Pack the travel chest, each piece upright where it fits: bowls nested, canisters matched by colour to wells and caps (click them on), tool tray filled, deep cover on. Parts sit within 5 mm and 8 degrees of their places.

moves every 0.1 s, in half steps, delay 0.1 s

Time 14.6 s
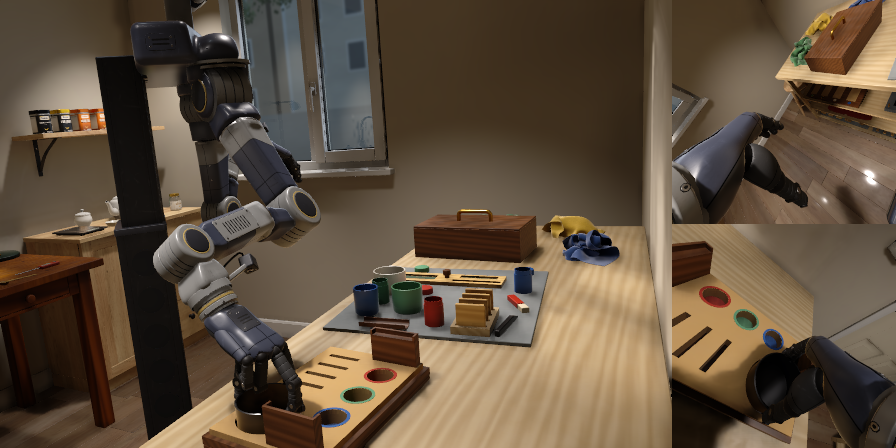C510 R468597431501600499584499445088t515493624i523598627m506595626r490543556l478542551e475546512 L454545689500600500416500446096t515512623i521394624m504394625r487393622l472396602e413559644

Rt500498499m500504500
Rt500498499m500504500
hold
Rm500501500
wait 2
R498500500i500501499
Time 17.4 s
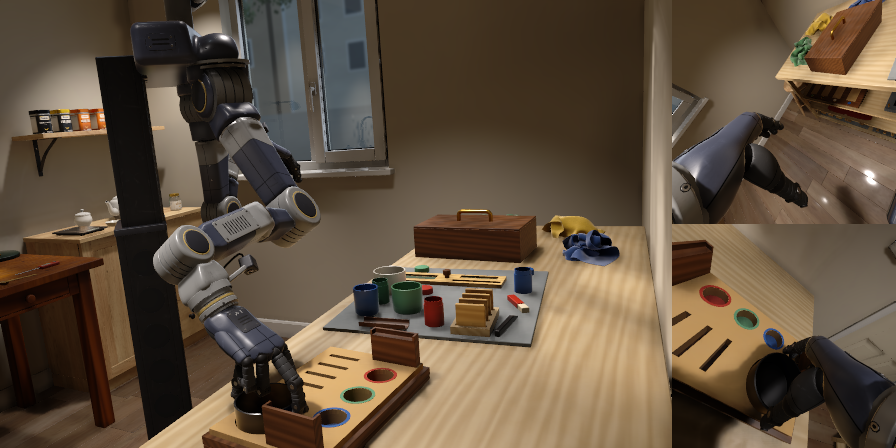C510 R468597431500600499584499445096t515488623i524603625m507605626r490540565l479540559e475546512 L454545689500600500416500446096t515512623i521394624m504394625r487393622l472396602e413559644

R500466504t500503501i500498500m500497499
R505458518i500499500m500499500
R512458539500498500500t500510502i500496501m500496500r500500498l500500499
R521462563500496500500t500502500i500503499m500498500r500500501l500499500e513514553
R528466583502496500500t500509502i500501500m500494500r500500499l500500499
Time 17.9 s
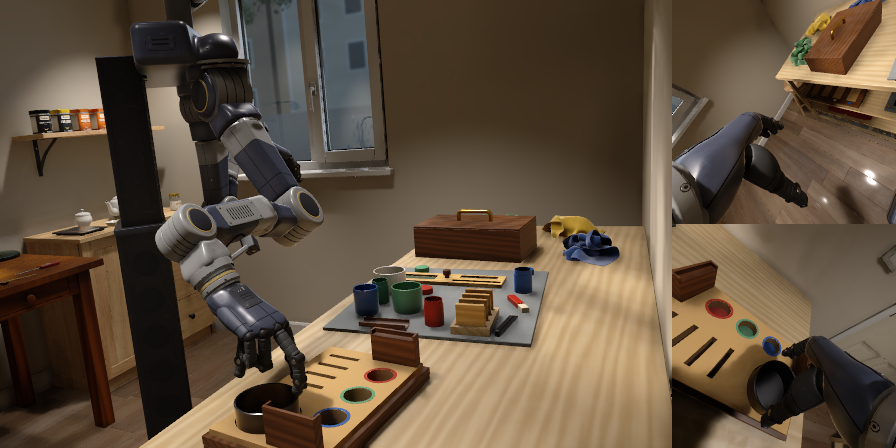C510 R470589435500600499584499446093t515492624i523598627m507604625r490540566l479540559e476547516 L454545689500600500416500446096t515512623i521394624m504394625r487393622l472396602e413559644

R533474594502494500500t500496499i501506498m500499500r500500501l500500501
R533478596502494500500
R528484587502494500500i501503499m500502500
R526488577502494498500i500504499
R526488573502494498500e481506569
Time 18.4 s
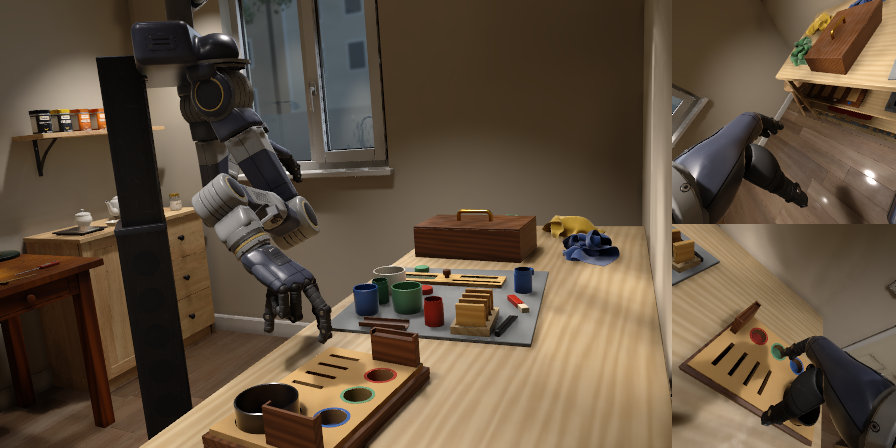C510 R479581460500600499587500450092t515493624i524599627m507601625r490540566l479539560e472554540 L454545689500600500416500446096t515512623i521394624m504394625r487393622l472396602e413559644

R526488575500494500500e527484569
R530490582502492500500i500500499e544470576
R534492590502492500500i500499500e542460584
R533494596502492500500e537450596
R533494600502490500500e529442602
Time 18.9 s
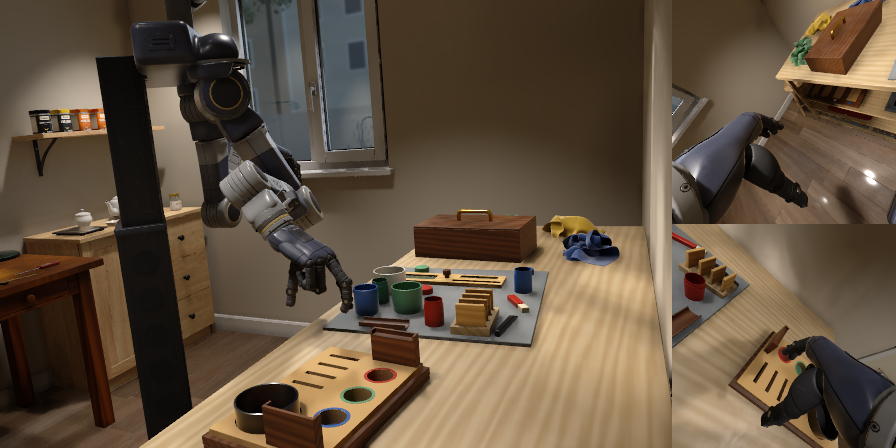C510 R488578481500600498590499456094t515492624i524601625m507601625r490540566l479539560e476549561 L454545689500600500416500446096t515512623i521394624m504394625r487393622l472396602e413559644

R533494600502490500500e515432603
R535496600504490500500e501426604
R535496600502490500500e485418603
R535498598502490502500e459422600
R533498598502490502500e441422591
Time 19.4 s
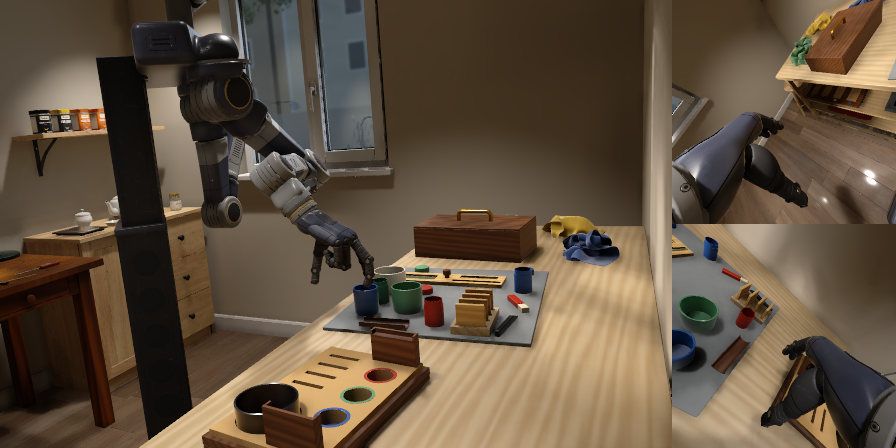C510 R498577509501600499593499464094t515492624i524601625m507601625r490540566l479539560e478530591 L454545689500600500416500446096t515512623i521394624m504394625r487393622l472396602e413560644

R533498598500490500500e440414579
R535500598500490500500e443408567
R535502598502490500500e443410555
R535504596502492500500e446416539
R535506596500492500500e448420530
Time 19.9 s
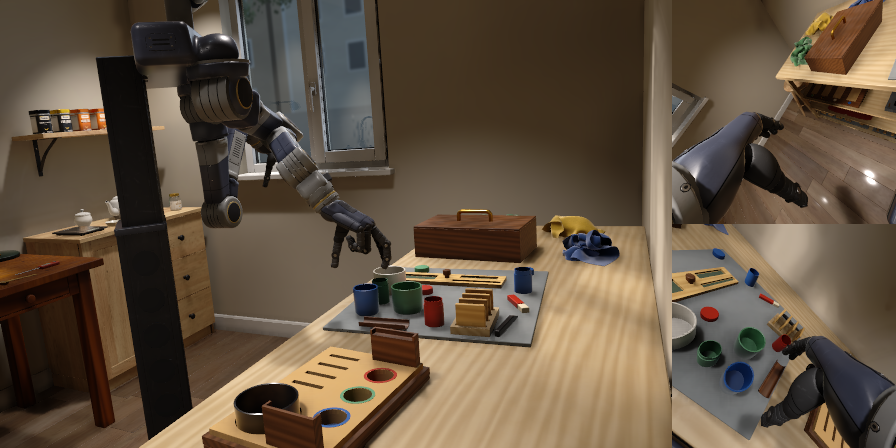C510 R508577537500600500596500473094t515492624i524601625m507601625r490540566l479539560e462506612 L454545689500600500416500446096t515512623i521394624m504394625r487393622l472396602e413560644

R535506596500492500500e459424520
R535508596500492500500e469436511
R535512596500492500500e480446505
R535520594500494500500e490454504
R534524590500494498500e498472500
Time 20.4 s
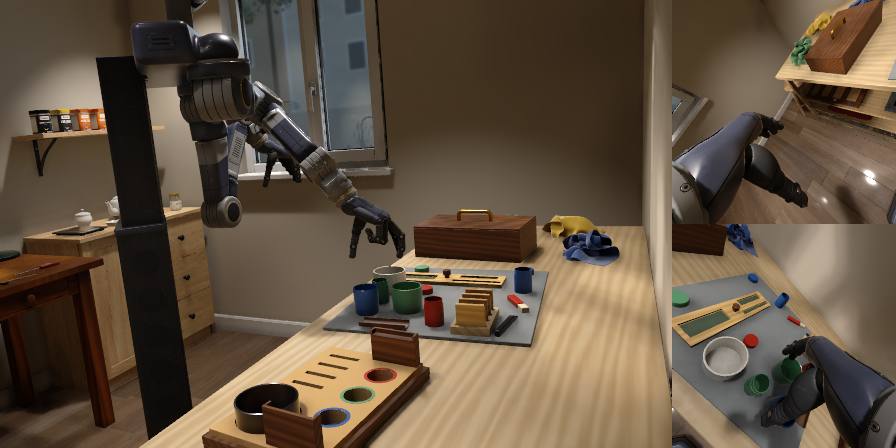C510 R518579565499600500598501481094t515492624i524601625m507601625r490540566l479539560e452486617 L454545689500600500416500446096t515512623i521394624m504394625r487393622l472396602e413559644

R528530575
R519534557500498500500
R510532533502498500500
R505524512
R500514502
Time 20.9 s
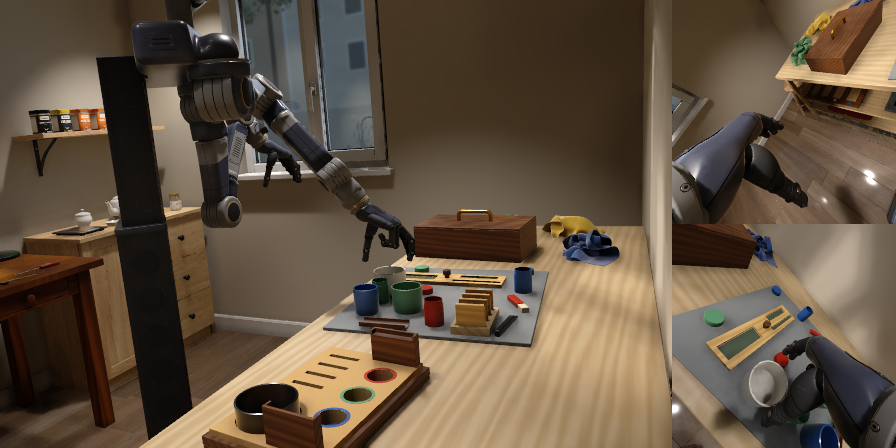C510 R525587583500600500599500484094t515492624i524601625m507601625r490540566l479539560e453484617 L454545689500600500416500446096t515512623i521394624m504394625r487393622l472396602e413559644

R498504498500500500500
hold
hold
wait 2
R500500494
hold
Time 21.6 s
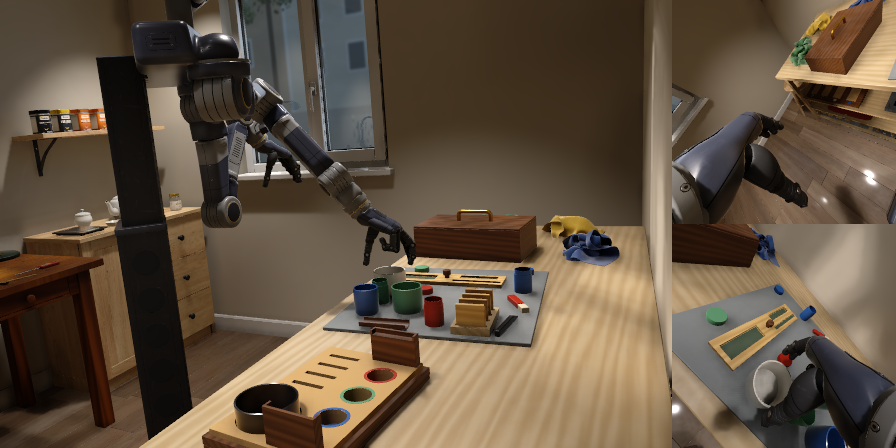C510 R525589584500600500599500484094t515492624i524601625m507601625r490540566l479539560e453486617 L454545689500600500416500446096t515512623i521394624m504394625r487393622l472396602e413559644

hold
hold
R498510498
R498520498t500505500i500496500m500496500
R498522498500498500500t500505501i500498500m500498500
R498520498t500511502i500496501m500495500r500500498l500500498
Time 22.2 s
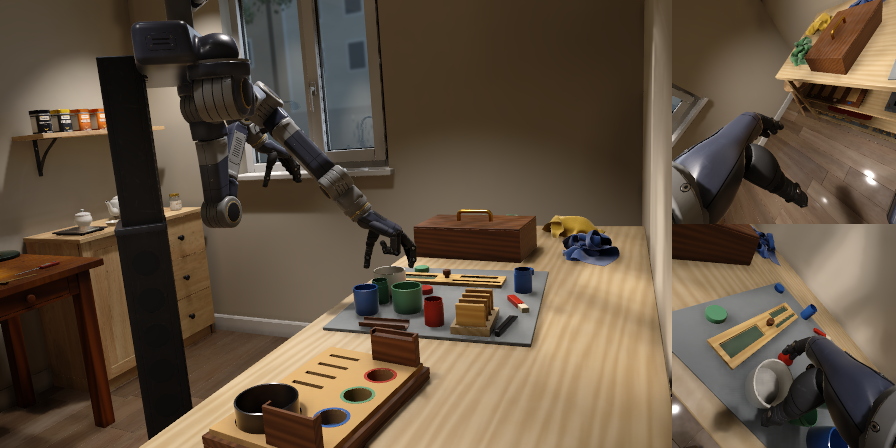C510 R526592584500600500599500484093t515493624i524600626m507601625r490540566l479539560e452489616 L454545689500600500416500446096t515512623i521394624m504394625r487393622l472396602e413559644

R500514500t500505500i500496500m500495500r499500500l500499500
Rt500502500i500496500r500500501
Rt500500499m500495500r500500501l500500501
R498502496t500495499i500497499m500495500
Rm500495500
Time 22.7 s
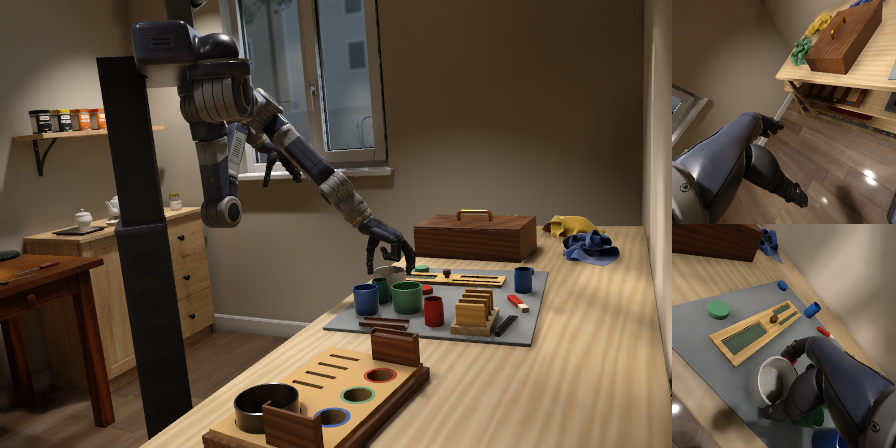C510 R526595584500600500599500485079t516500625i523594626m506594625r490540566l478539560e452492616 L454545689500600500416500446096t515512623i521394624m504394625r487393622l472396602e413559644

Ri500496500m500499500
Ri500494500m500501500
Ri500494500
Rt500504501i500499500m500499500
Rt500512501i500498500m500494499r500500499l501500499
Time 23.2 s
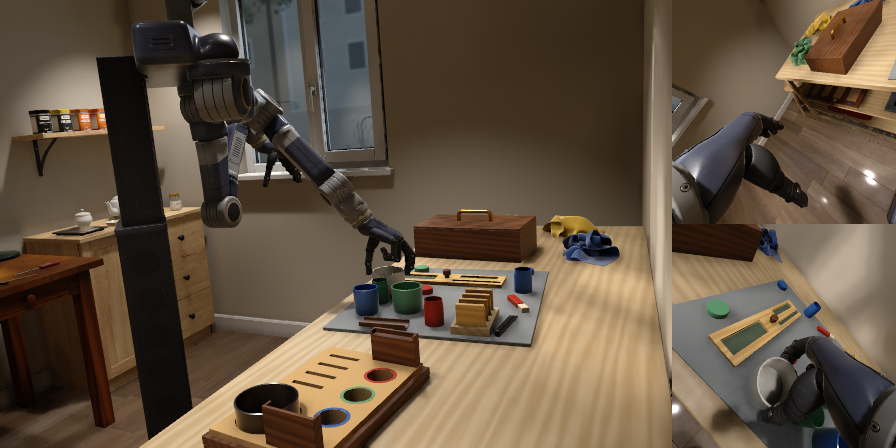C510 R526595583500600500599500485079t515496624i523588625m506592625r490540566l478539560e452493616 L454545689500600500416500446096t515512623i521394624m504394625r487393622l472396602e413559644

Rt500520501i500494500m500490499r500500497l501500497
Rt500523500i499490500m500490499
Rt501520500i499489500r500500497
R500498498t501521500i499488500m499489499r500500497l501501498
Rl501501498
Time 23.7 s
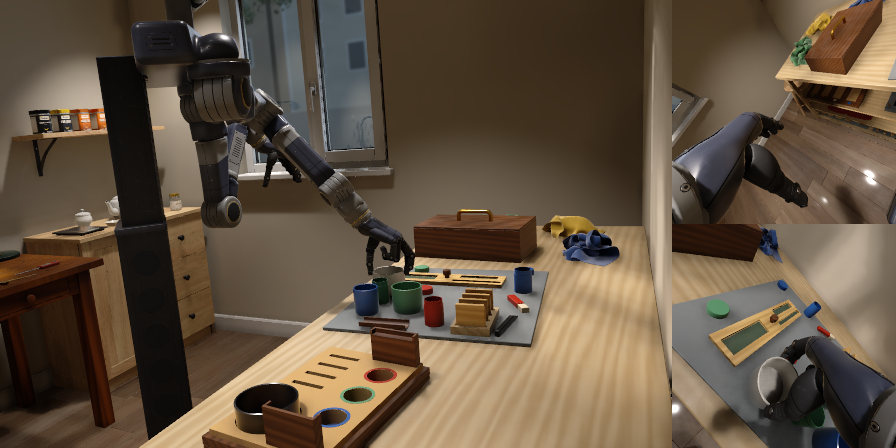C510 R526595584500600500599500485072t515501625i523588625m507589625r490540563l479539557e452492616 L454545689500600500416500446096t515512623i521394624m504394625r487393622l472396602e413559644

Rr500500497l501501498
Rr500500497l500500498
R498490498
R498474498r500501497l500500498
R498454498
R498436496
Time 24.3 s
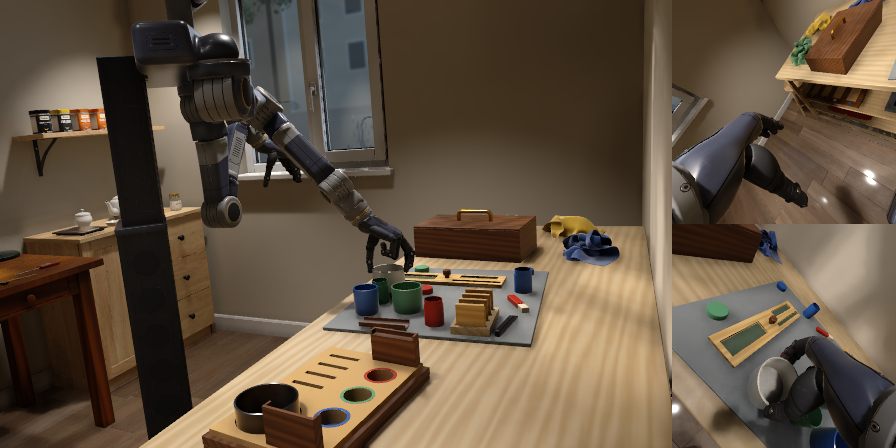C510 R526593583500600500599500485072t515501625i523588625m506588625r490540559l479540553e452490616 L454545689500600500416500446096t515512623i521394624m504394625r487393622l472396602e413559644

R493430482500502500500r500501499l500501499
R484434457500504500500
R475444435500504500500e502466496
R470454418500504500500r499501499l500501499e504490498
R466462408502506500500e510512500
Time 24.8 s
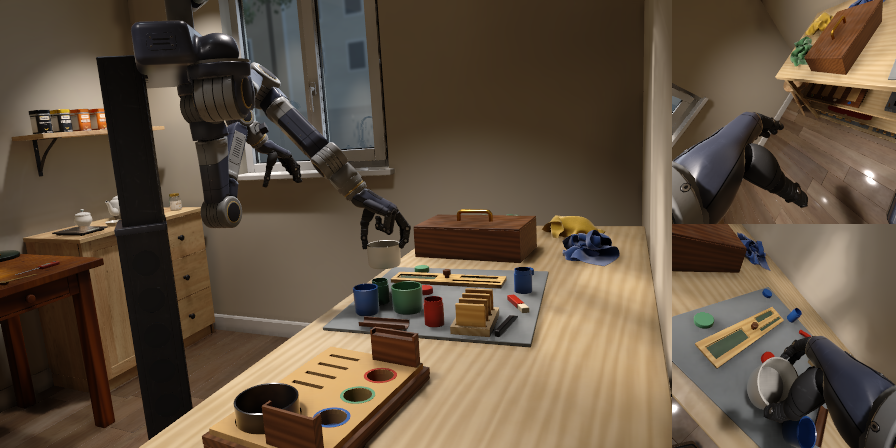C510 R522576575500600500599500483072t515501625i523588625m506588625r490541557l478541552e452475616 L454545689500600500416500446096t515512623i521394624m504394625r487393622l472396602e413559644

R465470404502506500500e520526503
R463478402500508500500e534540498
R463482402500508500500e546552494
R463484402500508500500e559562487
R463486402500508500500e573570476
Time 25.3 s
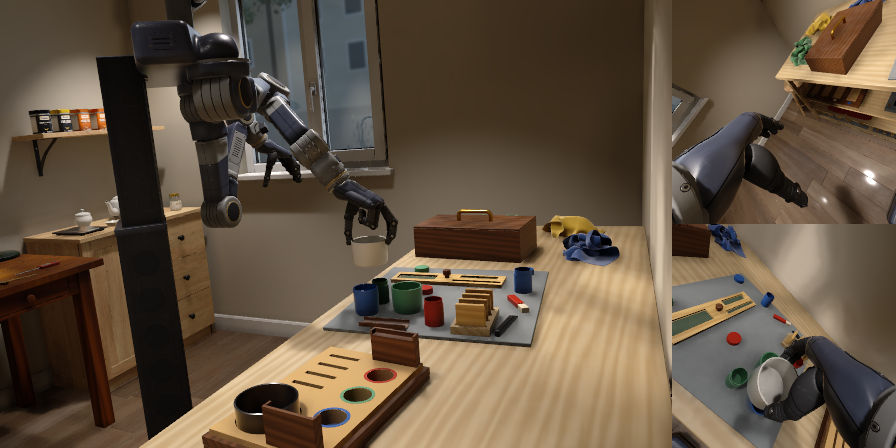C510 R513568549500600500597500477072t515501625i523588625m506588625r490542556l478542551e459485616 L454545689500600500416500446096t515512623i521394624m504394625r487393622l472396602e413559644

R463488402500508500500e586578460
R463492400500508500500e595586443
R463494400500508500500e596590423
R463496402502510500500e589590404
R463496402502510500500e578586390
